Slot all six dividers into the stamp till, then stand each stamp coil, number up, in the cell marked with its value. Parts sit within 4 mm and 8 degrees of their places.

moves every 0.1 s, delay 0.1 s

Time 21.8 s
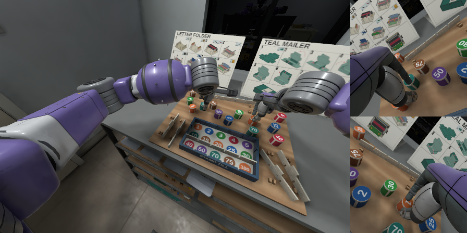C545 R580581334504599510535489593008t515531624i515564625m506543574r490540566e609526240 L534581351503599510466511407008t515470624i515437625m507457573r490460566e448550318

R520500549502496499500e482505526 L518500545502497499500e523496501
R520500549503497499500e478506529 L519500545502497499500e527495500
R519500548502497499500e473508531 L519500544502497499500e530494499
R518500546502497500500e469510532 L517500540503497499500e531493498
R517501542502497499500e464511532 L515500536503497499500
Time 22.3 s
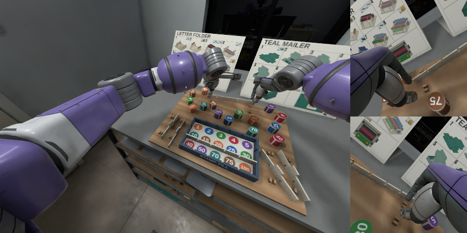C545 R590581361504599513529487595008t515531624i515564625m506543574r490540566e598529256 L544581375504599512471513405008t515470624i515437625m507457574r490460566e463547319

R513503533502497499500 L511503527502497499500
R509506523502498499500 L508507518
R505510512 L504510508501499500500
R502514504 L501513502501499500500
R500511501 L501510500
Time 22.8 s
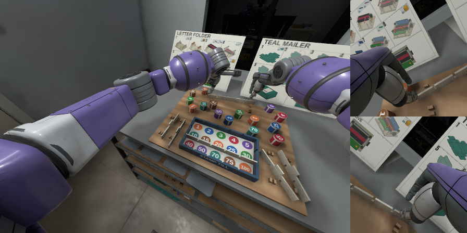C545 R595584374504599515525485596008t515531624i515564625m506543574r490540566e581534269 L548584386504599514475515404008t515470624i515437625m507457574r490460566e475545317

hold
L500500500
hold
R500501500 Lt500499500i500502500
R501507499500499500500t500503501i500497501 L500507500t500496500i500505500
R501515499 L500514500
